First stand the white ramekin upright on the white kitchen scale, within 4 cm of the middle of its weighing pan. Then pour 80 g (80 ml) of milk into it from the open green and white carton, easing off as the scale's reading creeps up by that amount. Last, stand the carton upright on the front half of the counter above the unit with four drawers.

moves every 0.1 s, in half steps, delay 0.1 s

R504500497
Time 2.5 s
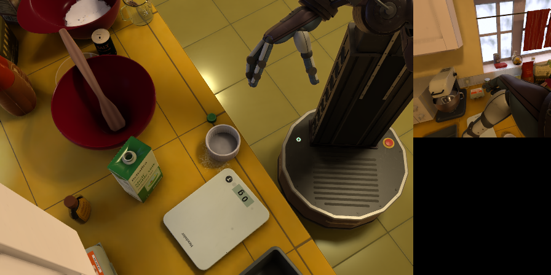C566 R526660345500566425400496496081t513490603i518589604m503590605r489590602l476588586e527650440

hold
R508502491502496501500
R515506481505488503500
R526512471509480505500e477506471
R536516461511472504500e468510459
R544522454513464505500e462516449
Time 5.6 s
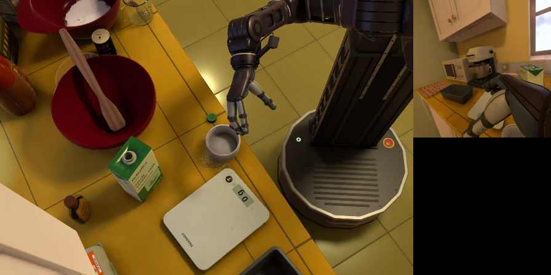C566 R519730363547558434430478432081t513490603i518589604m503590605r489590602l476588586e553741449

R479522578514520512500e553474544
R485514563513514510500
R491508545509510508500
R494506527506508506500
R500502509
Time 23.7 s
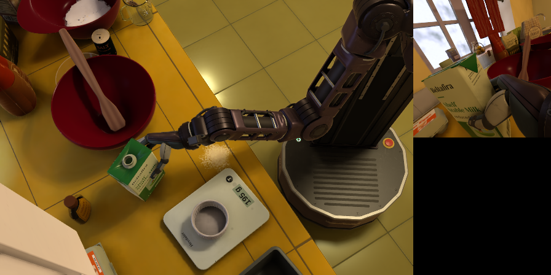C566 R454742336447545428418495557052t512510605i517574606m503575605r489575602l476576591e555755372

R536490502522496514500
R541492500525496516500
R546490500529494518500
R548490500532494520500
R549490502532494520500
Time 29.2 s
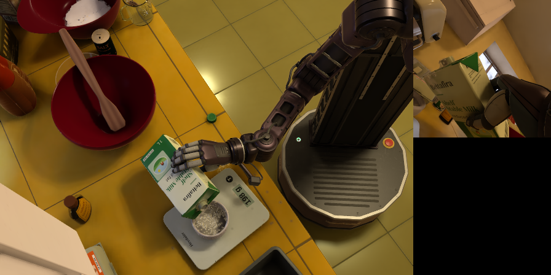C566 R476749336413541474461409488052t515508605i517572606m503572606r490572602l477571592e560762407

R504492500502500505500
hold
hold
hold
hold
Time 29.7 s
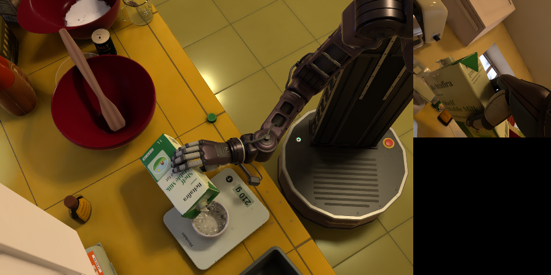C566 R476749336412539474463408487052t515508605i517572606m503572606r490572602l477571592e560762408

hold
hold
hold
hold
hold
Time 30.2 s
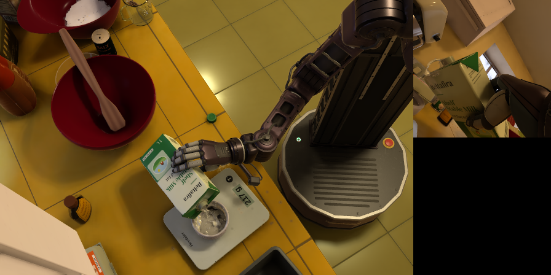C566 R476749336412539474463408487052t515508605i517572606m503572606r490572602l477571592e560762408

hold
hold
hold
hold
hold
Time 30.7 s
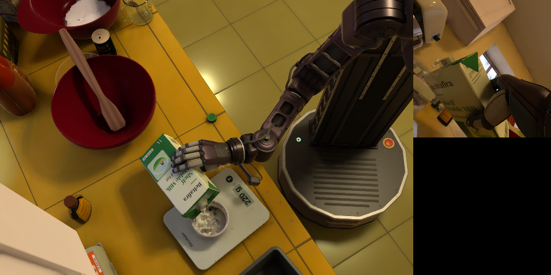C566 R476749336412539474463408487052t515508605i517572606m503572606r490572602l477571592e560762408

hold
hold
R503494502502500501500
hold
R504494500501500503500
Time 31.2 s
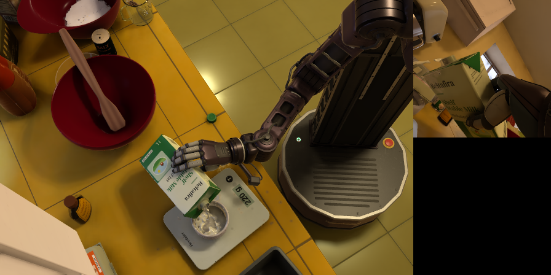C566 R476748336412540475463408487052t515508605i517572606m503572606r490572602l477571592e560762408

R504494500
R504494500501500503500
hold
R503494502501500503500
R503494502
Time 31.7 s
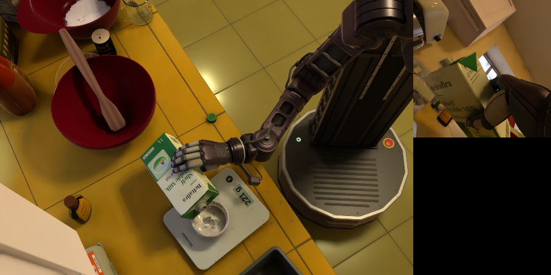C566 R476748336411539475464408486052t515508605i517572606m503572606r490572602l477571592e559762408

hold
hold
hold
hold
R504494500501500503500
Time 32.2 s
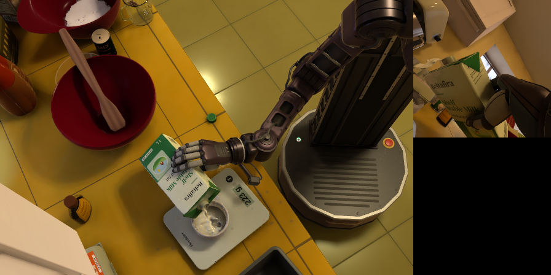C566 R476748336411539475464408486052t515508605i517572606m503572606r490572602l477571592e559762408

hold
hold
R503494502501500503500
hold
hold
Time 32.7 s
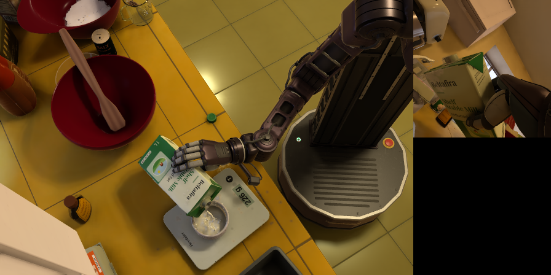C566 R476748336411538475465408485052t515508605i517572606m503572606r490572602l477571592e559762408

hold
hold
hold
R504494500501500503500
hold
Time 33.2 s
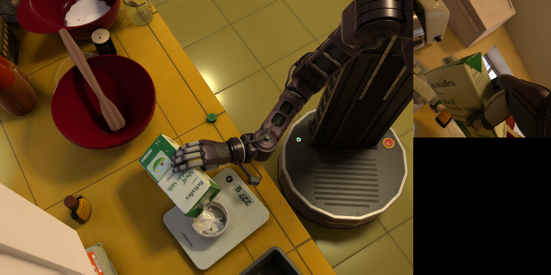C566 R476748336411538475465408485052t515508605i517572606m503572606r490572602l477571592e559762408

hold
R503494502501500503500
hold
hold
hold
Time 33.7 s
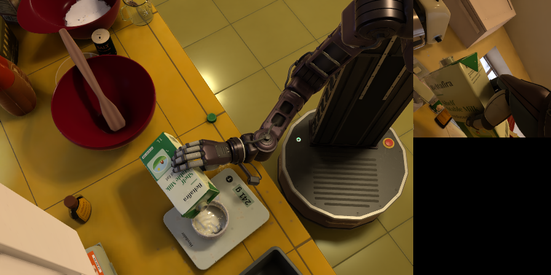C566 R476748336410537476466407484052t515508605i517572606m503572606r490572602l477571592e559762408

hold
hold
hold
hold
hold
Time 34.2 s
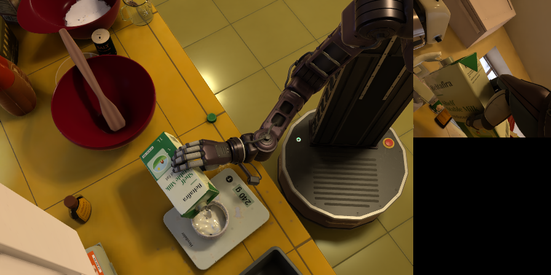C566 R476748336410537476466407484052t515508605i517572606m503572606r490572602l477571592e559762408

hold
hold
hold
hold
hold
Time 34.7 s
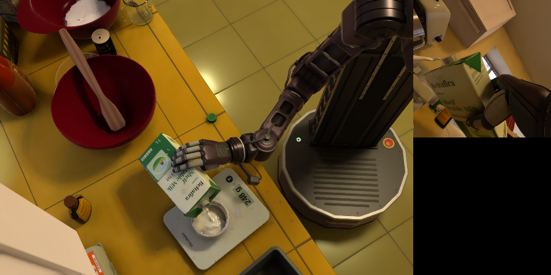C566 R476748336410537476466407484052t515508605i517572606m503572606r490572602l477571592e559762408

hold
hold
hold
hold
hold
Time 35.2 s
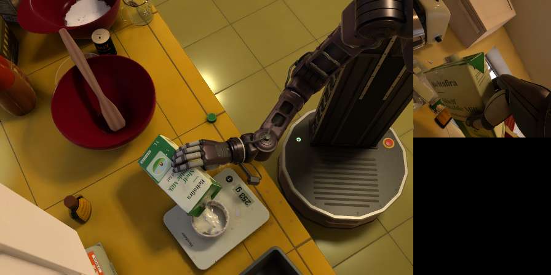C566 R476748336410537476466407484052t515508605i517572606m503572606r490572602l477571592e559762408

hold
hold
hold
hold
hold
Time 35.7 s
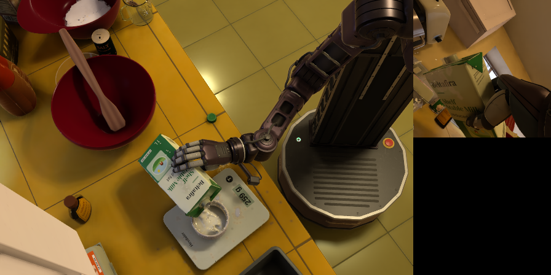C566 R476748336410537476466407484052t515508605i517572606m503572606r490572602l477571592e559762408

hold
hold
hold
hold
hold
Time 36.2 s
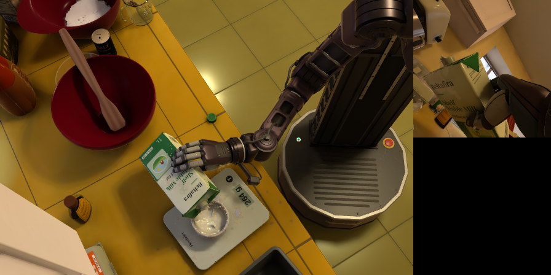C566 R476748336410537476466407484052t515508605i517572606m503572606r490572602l477571592e559762408

hold
hold
hold
hold
hold
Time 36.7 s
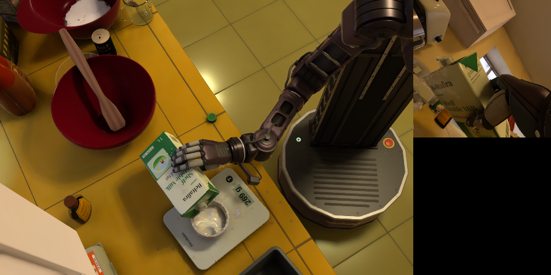C566 R476748336410537476466407484052t515508605i517572606m503572606r490572602l477571592e559762408

hold
hold
R504494500497500496500
R504492500493500492500
R507490499486500488500
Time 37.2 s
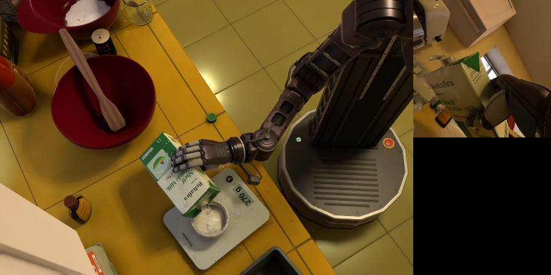C566 R477748336411539475464408485052t515508605i517572606m503572606r490572602l477571592e559762408

R507488499482500483500
R508486498478502478500
R507484499475502475500
R506478501473502474500
R506474506473502474500
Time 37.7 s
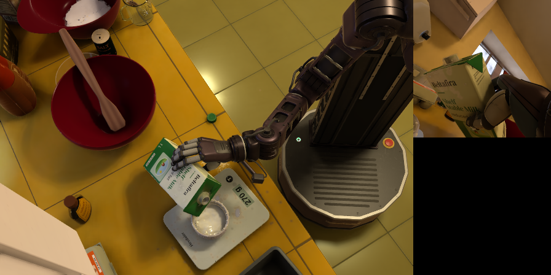C566 R478746335420550467447415502052t515508605i517572606m503572606r490572602l477571592e562763404

R505472507473504474500e492498486
R505474507473504475500
R503478511473502475500
R498484515470500476500
R494488522468498480500
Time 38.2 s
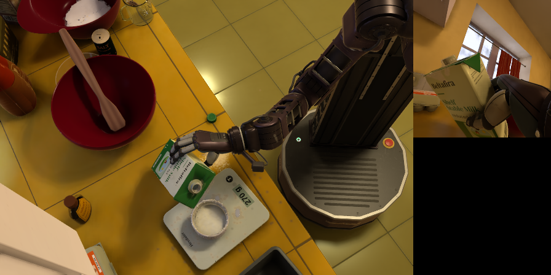C566 R478741337434559454427436525052t515508605i517572606m503572606r490572602l477571592e561763400

R490492526467496481500
R488496530467496481500
R488494530467496481500
R489496528467496481500e493496526
R489496528467496481500e492496527
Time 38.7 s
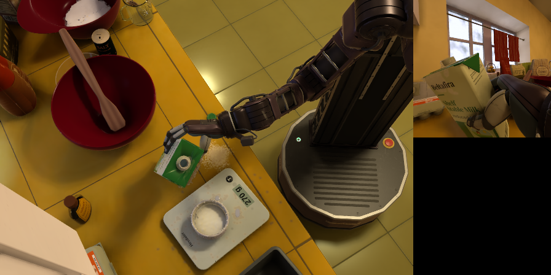C566 R475741343445554436417458536052t514508605i516572606m502572606r490572602l477572592e560763403

R489498528466496483500e493496524
R489498528466496483500
R490500526467496481500
R489502524469496482500
R492514518476498486500t504533492i501485498r500496500l500497501
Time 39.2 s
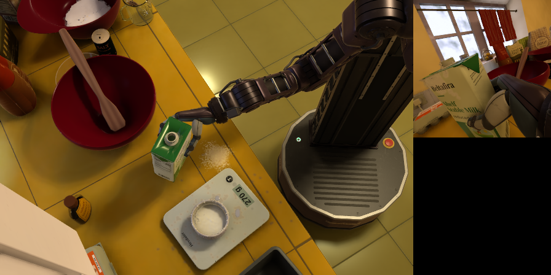C566 R471741350457538418410487542051t513509605i516572606m502573606r490573602l477572591e559762411

R497524514483498490500
R500530509
R503524504496500500500
R504514500t504532492m501492499l500499500
hold
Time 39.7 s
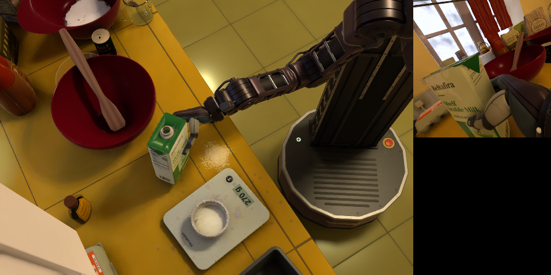C566 R470748352459533415409495542051t513509605i517572605m502573606r490573602l477572592e562762413

R503496499
hold
hold
Rt505532492l499498501
R504498500503498499500
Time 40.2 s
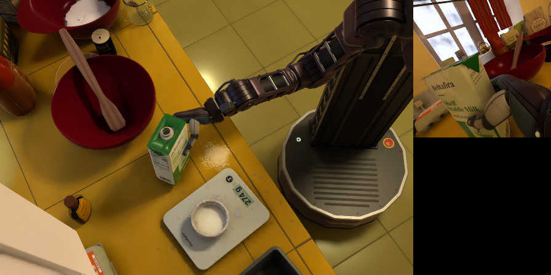C566 R470748351459533415409495542051t514509605i517573605m503573606r490573602l477572592e562762412

R504502500508498498500
R502506501510498499500i500484499l501500500
R502506501510498499500
R503508502
R504506500503500499500
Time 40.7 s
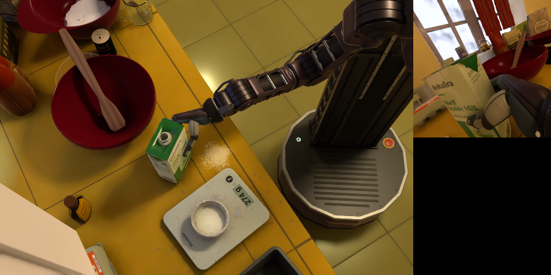C566 R470751351461540417409494540051t515510605i516573605m503573606r490572602l477572592e561762414

R504508500
R503506499
R502508501
R502510501
hold
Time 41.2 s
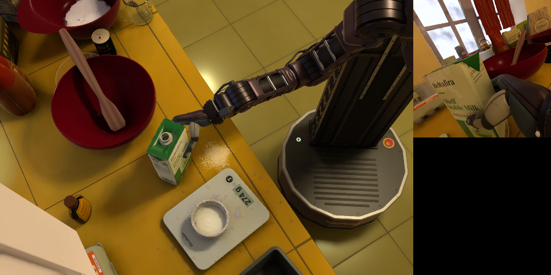C566 R470753351461540417409494540051t516510605i516573605m503573606r490572602l477572592e561762414

R503494499t500531492
hold
hold
hold
hold
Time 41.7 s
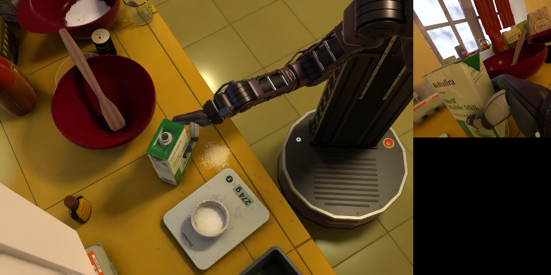C566 R470752351461541417409494540051t516510605i516573605m503573606r490572602l477572592e561762413

hold
R503500499t501522496i501488499m500494499r500497500
Rt500507500i500497500m500498500r500499500
Rt500499500i500501500m500501500r500501500l500501500
Rt500497500i500504500m500504500r500504500
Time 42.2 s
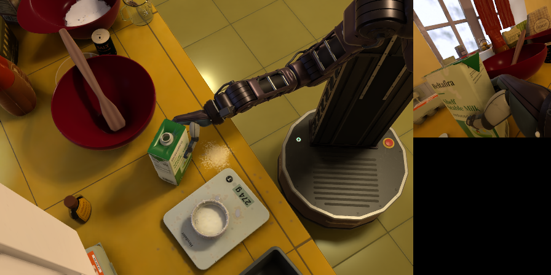C566 R470752351461541417409494540053t515508605i516574605m503573606r490573602l477572592e561762413

Rt500495499i500505500m500505500r500506500l500503499
Rt499482498i501516498m501516499r500515500l500511496
Rt498483499i501509500m501511500r500510500l500511496
Rt498491500i501504500m501505500r500505499l500507497
Rt498500500l500503498
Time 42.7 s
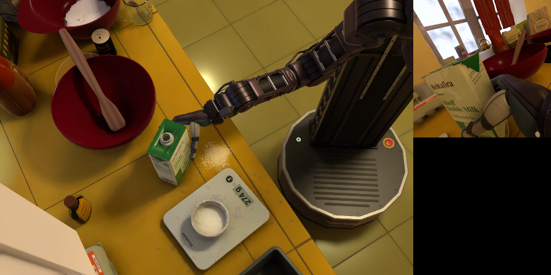C566 R470752351461541417409494540081t514490603i517587605m503587605r489586602l477583588e561762413

Rt499504501m500498500
Ri500499500
hold
R502496501t500498500i500503500m500503500r500503500l500503499
R505484507
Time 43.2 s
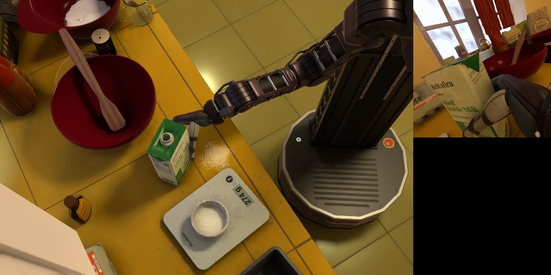C566 R470752351461541417409494540079t513494605i517585605m503585605r489585602l477584587e561762413

R509468517t500494498i500506498m500506499r500507499l500505497
R513450526t500495498
R516434529t500495498i500505498m500505498r500505499
R515418531l500502499
R514410528e457478528
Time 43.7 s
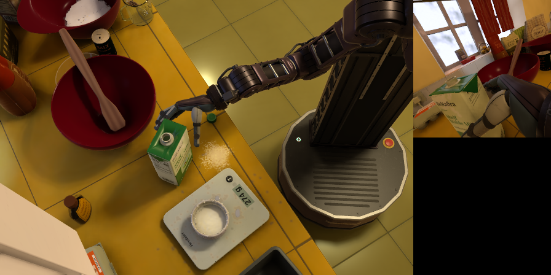C566 R473741357461541417409494540081t513487602i517591604m503592604r489593601l477588586e560760418

R512416523e452474524
R509428517l499503498
R508444511
R506462506
R505482503l500500499
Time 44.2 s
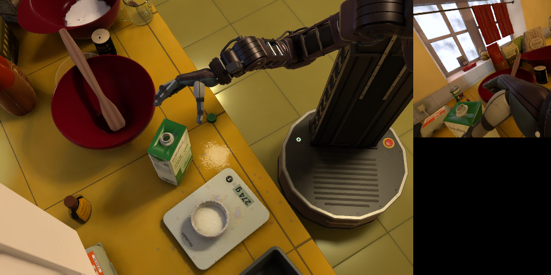C566 R475723363461541417409494540081t513486602i517591603m503593603r489594601l476591584e549755422

hold
hold
hold
Rl499501499
hold
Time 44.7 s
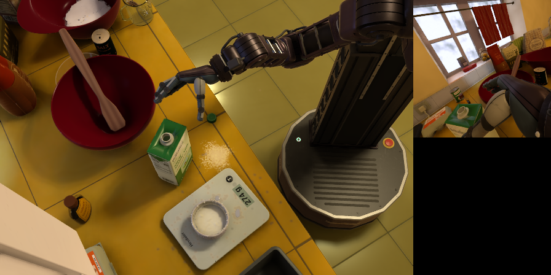C566 R475721363461541417409494540081t513486602i517591603m503593603r489594601l477588585e548755423

R500500496
Rl500502499
R502500497l500502499
hold
Rl499503498
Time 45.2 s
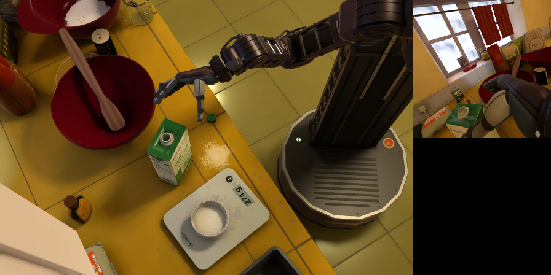C566 R475722363461541417409494540081t513486602i517591603m503593603r489594601l477589585e548755422

hold
hold
hold
Rl500502499
hold
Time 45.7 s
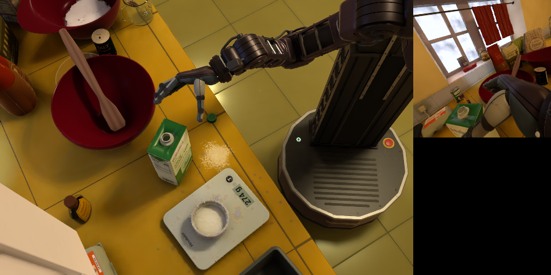C566 R475721363461541417409494540081t513486602i517591603m503593603r489594601l476590584e548755422

Rl500501499
Rl500499500
hold
hold
hold
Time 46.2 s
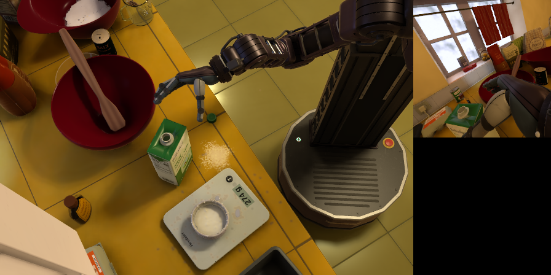C566 R475721363461541417409494540081t513486602i517591603m503593603r489594601l476590583e548755422

hold
hold
hold
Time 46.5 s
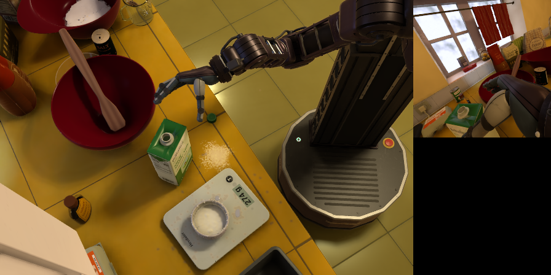C566 R475721363461541417409494540081t513486602i517591603m503593603r489594601l476591583e548755422

hold
hold
hold
hold
hold
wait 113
done
